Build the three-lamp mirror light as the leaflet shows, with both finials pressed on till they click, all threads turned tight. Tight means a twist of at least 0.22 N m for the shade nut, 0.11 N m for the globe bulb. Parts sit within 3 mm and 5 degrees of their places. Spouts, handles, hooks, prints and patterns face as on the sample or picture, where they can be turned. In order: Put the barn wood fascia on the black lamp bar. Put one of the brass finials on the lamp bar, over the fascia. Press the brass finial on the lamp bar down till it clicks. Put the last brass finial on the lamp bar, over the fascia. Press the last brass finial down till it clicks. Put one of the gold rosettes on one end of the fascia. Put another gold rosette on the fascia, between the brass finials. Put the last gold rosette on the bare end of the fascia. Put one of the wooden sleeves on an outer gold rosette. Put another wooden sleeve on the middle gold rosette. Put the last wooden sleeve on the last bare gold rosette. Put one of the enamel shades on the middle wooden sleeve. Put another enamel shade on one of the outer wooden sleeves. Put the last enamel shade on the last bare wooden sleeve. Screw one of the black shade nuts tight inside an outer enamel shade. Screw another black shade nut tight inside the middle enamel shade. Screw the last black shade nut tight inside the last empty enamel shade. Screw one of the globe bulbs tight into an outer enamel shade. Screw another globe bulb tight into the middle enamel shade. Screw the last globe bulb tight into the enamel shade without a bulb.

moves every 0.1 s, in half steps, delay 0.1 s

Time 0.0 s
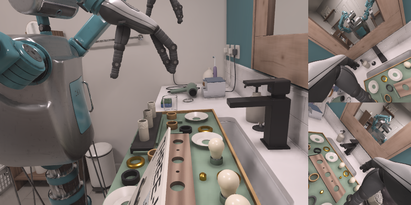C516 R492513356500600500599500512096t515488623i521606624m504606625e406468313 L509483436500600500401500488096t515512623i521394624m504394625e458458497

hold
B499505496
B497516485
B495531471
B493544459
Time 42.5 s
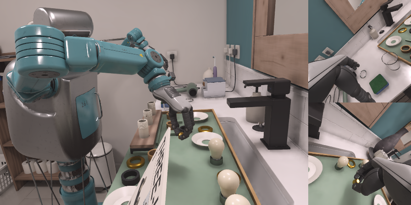C516 R511562384501600499558499418011t515533624i524558625m507559625e442500357 L500536544500600500401500513096t515512623i521394624m504394625e437515603

R448472595501494502500
R448470598501492502500
R448472598501492502500e523466545
R448472598501494502500e526464554
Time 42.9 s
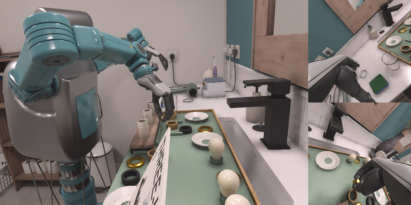C516 R500556405500600500562500421010t515533624i524558625m506558625e445495363 L500536544500600500401500513096t515512623i521394624m504394625e437515603

R447474596501494502500e527466559
R448478595500494500500e527468563
R454496585500494500500e529478562
R461516571501492502500e527490556
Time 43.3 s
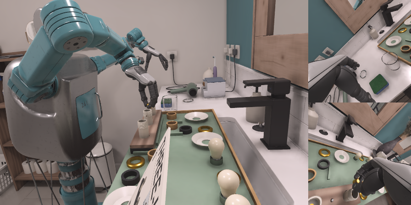C516 R489551425501600499565499424010t515533624i524558625m506558625e450487375 L500536544500600500401500513096t515512623i521394624m504394625e437516603

R477538542
R492556514
R500566500
R502564499
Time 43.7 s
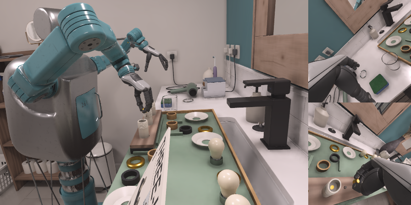C516 R485560432500600500567500426010t515533624i524558625m506558625e456488383 L500536544500600500401500513096t515512623i521394624m504394625e437515603

R500552500
R500538500
R500520500
hold
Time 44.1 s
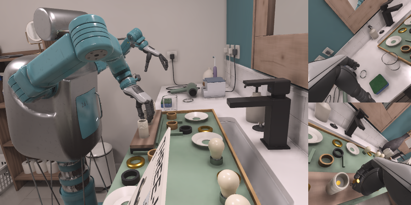C516 R485570432500600500567500426010t515533624i524558625m506558625e460494385 L500536544500600500401500513096t515512623i521394624m504394625e437515603

hold
hold
R502506499
R501512497
R499518498
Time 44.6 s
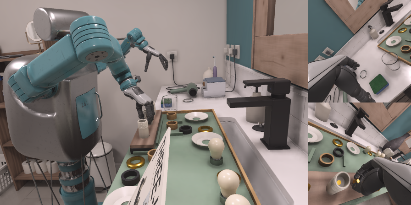C516 R485571432500600500567500426010t515533624i524558625m506558625e460495385 L500536544500600500401500513096t515512623i521394624m504394625e437515603

R500518500
R500518500
R500516500
hold
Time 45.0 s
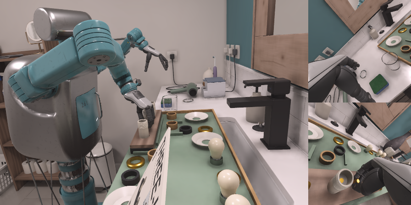C516 R485575432500600500567500426010t515533624i524558625m506558625e462497385 L500536544500600500401500513096t515512623i521394624m504394625e437515603

hold
hold
R500502500500498500500t500506499i499497499m500497499
Rt499500500i500499500m500499500
Rt500499500i500501500m500501500
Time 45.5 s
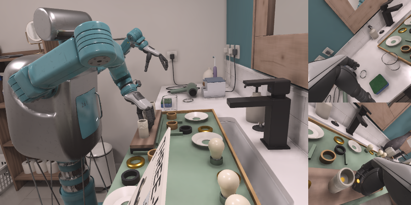C516 R485576432500600500568500427011t515533624i524558625m506558625e462498385 L500536544500600500401500513096t515512623i521394624m504394625e437515603

R500500500t500499500i500502500m500502500
R500494500t500498500i500503500m500503500
R500488500i500503500m500503500
R500486500
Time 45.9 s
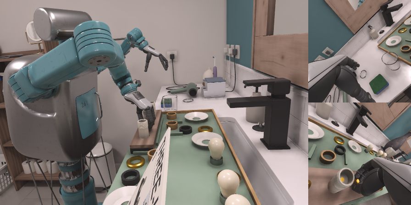C516 R485575432500600500568500427015t515531624i525561625m506561625e462498385 L500536544500600500401500513096t515512623i521394624m504394625e437515603

R500488500500502500500i500502500m500503500e496488505
R501492502
Ri499501500
hold
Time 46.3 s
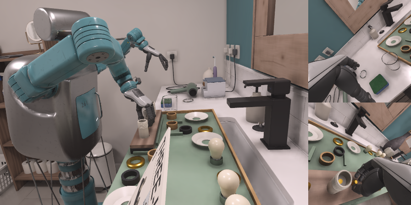C516 R485573432500600500567500426019t515530624i525563625m506564625e461496385 L500536544500600500401500513096t515512623i521394624m504394625e437515603

hold
Rt500505500i500495500m500495500
R500502500
Ri500495500m500495500
Rt500504500i500495500m500495500
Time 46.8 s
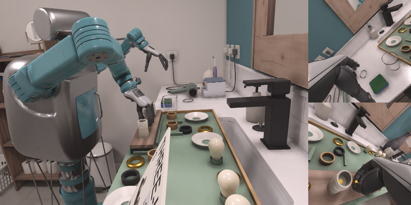C516 R485573432500600500567500426011t515534624i524559625m506560625e461496385 L500536544500600500401500513096t515512623i521394624m504394625e437515603

Rt500504500i500495500m500495500
Rt500504500i500495500m500495500
Rt500499500i500494500m500500499
R500502500t500504498i499498499m500497498
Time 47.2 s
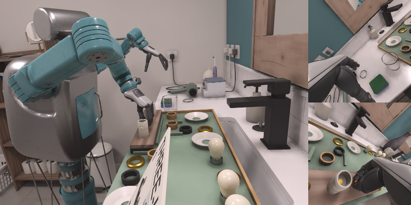C516 R485573432500600500567500426005t515536625i524554626m506557627e461496385 L500536544500600500401500513096t515512623i521394624m504394625e437515603

R500508500t501510497i499497498m500494497
R497514499t501510497
R497520499t501510497i499497498
R498524501t501511496i499496498m499492496
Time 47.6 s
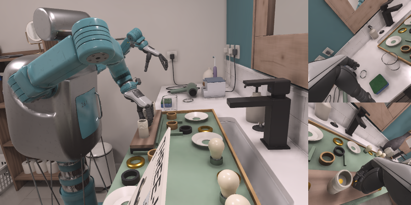C516 R485574432501600500567500426003t515537624i524553625m507557626e461496385 L500536544500600500401500513096t515512623i521394624m504394625e437515603

R498524501t501508498i499497499m499494498
Rt501505499i499499500m500495499
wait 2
R498510501t501503499i500501500m500499499
R498492501t500489501i501515502m500512501
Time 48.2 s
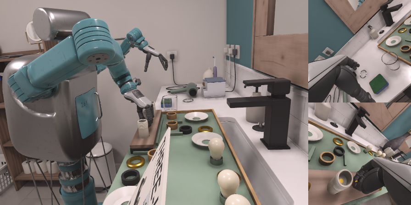C516 R485574432501600500567499426004t515537624i523554625m506557626e461497385 L500536544500600500401500513096t515512623i521394624m504394625e437515603

R500460500t500473501i501524501m500524500
R498426497t500469501i500529500m500529500
R495412484t500478499i499522499m500520499e462452472
R494420464e452456457
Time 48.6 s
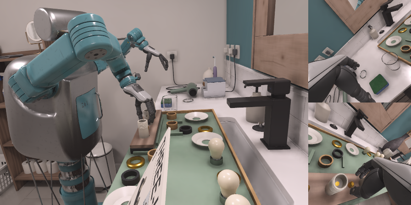C516 R485566432500600500567500426048t515515625i524577627m507580626e459493383 L500536544500600500401500513096t515512623i521394624m504394625e437515603

R489446432
R482474406
R481492392
R481498392
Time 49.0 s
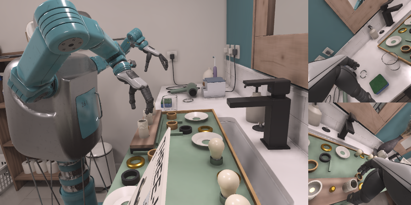C516 R482554419500600500568500426069t515505624i523589626m507589625e447488369 L500536544500600500401500513096t515512623i521394624m504394625e437515603

R481504392e410538412
R481514397497498499500e410548422
R485536418e428550441
R489560444
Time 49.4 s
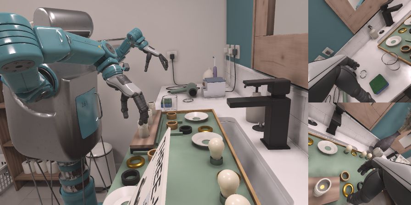C516 R478555396500600500568500427070t515505624i523589626m507589625e428496350 L500536544500600500401500513096t515512623i521394624m504394625e437515603

R497576472
R499580491
R500564500
R501540502
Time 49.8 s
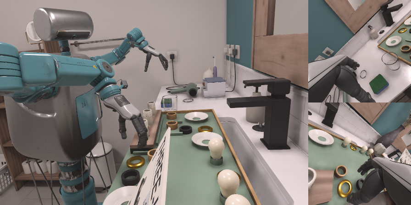C516 R477569388500600500568500427070t515505624i523589626m507589625e424506345 L500536544500600500401500513096t515512623i521394624m504394625e437516603

R500518500
R500506500
hold
hold
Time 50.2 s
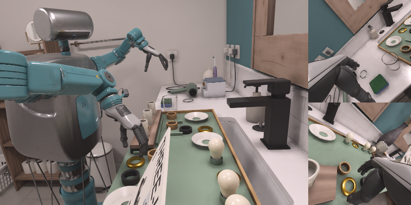C516 R477575388500600499568500427070t515505624i523589626m507589625e425508345 L500536544500600500401500513096t515512623i521394624m504394625e437515603

R500510500
R498524501503500501500
R498536501
R500542500
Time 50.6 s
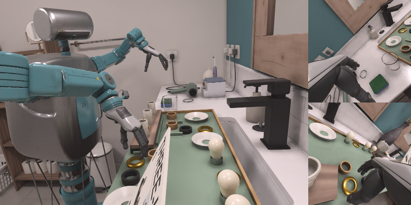C516 R477577389500600500568500427070t515505624i523589626m507589625e426510345 L500536544500600500401500513096t515512623i521394624m504394625e437515603

R501536502
R500524500
R500512500e503512501
Re499510498
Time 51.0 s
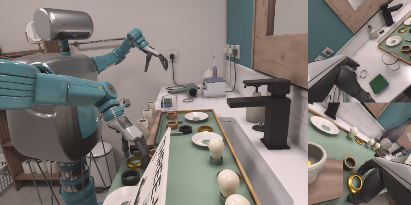C516 R477584389500600501568501427070t515505624i523589626m507589625e428513345 L500536544500600500401500513096t515512623i521394624m504394625e437516603

hold
hold
Rt500505500i500499499m500497500
Rt500507500i500497499m500495500
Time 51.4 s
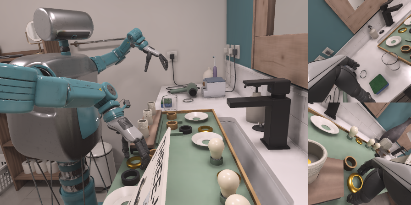C516 R477585389500600500568500427070t515505624i523589626m506589625e428514345 L500536544500600500401500513096t515512623i521394624m504394625e437515603

Ri500496500
Rt500506500i501494500m500495500
Ri500494500m500495500
Rt500504500i500495500m500495500
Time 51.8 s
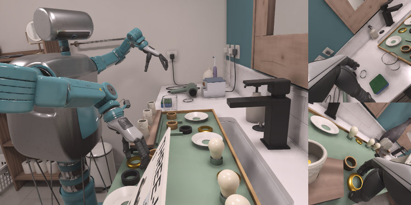C516 R477585389500600500568500427057t515512624i524583625m506585625e428514345 L500536544500600500401500513096t515512623i521394624m504394625e437515603

Rt500499500i500499500m500495500
Rm500495500
Rm500495500
Rt501503500i500499500m500499500
Rt501509499i500496500m500498499
Rt501514499i500494500m500495499
R500498500t501513499i499494500m500494499
R500488500t501514499i499493500m500493499
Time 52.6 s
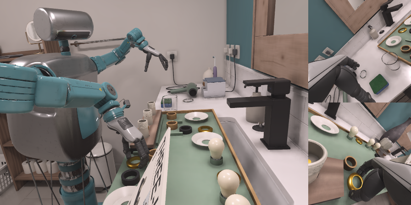C516 R476585389500600501568501427052t515514624i524581625m506581625e428514345 L500536544500600500401500513096t515512623i521394624m504394625e437515603

R500472500i499492500
R500446500i500492499m500492499
R500424500t500508499i500493499m500493499
R500408500t500507498i500494499m500494499
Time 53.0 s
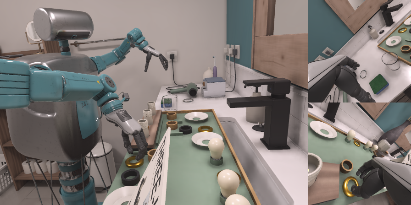C516 R477576389500600501568501427031t516527623i523573625m506573624e426512344 L500536544500600500401500513096t515512623i521394624m504394625e437515603

R501408502t499496501i500500501m500500501e483460503
R502440503t499498502i500498501m500498502
Ri500497501m500498502
Rt500502501i500495500m500496500
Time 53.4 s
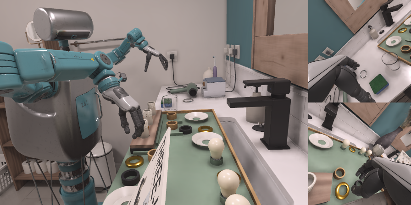C516 R476561389500600501568501427028t515527624i523570626m506570625e422505344 L500536544500600500401500513096t515512623i521394624m504394625e437515603

R500500500t500504500i500494500m500494500
Rt500505500i500494500m500494500
Rt500504500i500494500m500495500
Rt500504500i500494500m500494500
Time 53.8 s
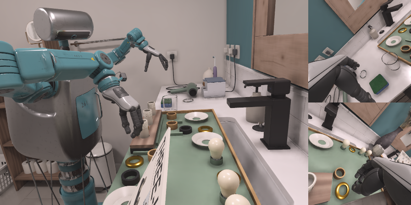C516 R476561389500600501568501427017t515531624i523562626m506563626e422505344 L500536544500600500401500513096t515512623i521394624m504394625e437515603

Rt500504500i500494500m500494500
Rt500505500i500494500m500494500
Rt500505500i500494500m500494500
Rt500503500m500497500
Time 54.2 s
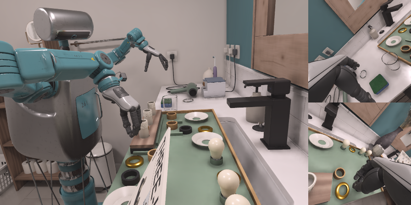C516 R477561389500600501568501427004t515536625i524555626m506556626e422505344 L500536544500600500401500513096t515512623i521394624m504394625e437515603

R500506500t500494500i500508500m500508500
R499514498500504500500t500487500i501518501m500515500
R499524498500506500500t500483500i500520500m500518500
R497536499500508500500t500482500i500519499m500518500
